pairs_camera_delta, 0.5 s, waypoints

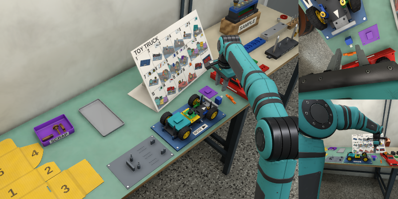R 333 -65 1472, 0 72 69, -47 -61 64, 38. Camera 1098, -1 -72 -70

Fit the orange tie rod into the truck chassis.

position x=+74 y=+31 z=+72 rotation rx=+0.2 ry=+1.2 rz=+0.2
